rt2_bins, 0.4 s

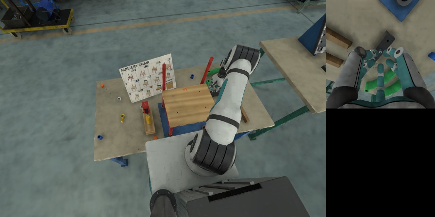R 579 -375 115, 0 0 -100, 95 -32 0, 29, tips 0 -23 147, 22 -7 147, 13 18 147, -13 18 147, -22 -7 147. Base. Head -12 62. Camera 6 171 1033, 46 -10 -88, -21 -98 0

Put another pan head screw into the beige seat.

0 129 127 107 126 129 128 230 128 133 126 121 131 125 123 122 125 132 123 125 136 130 125 128 128 128 128 128
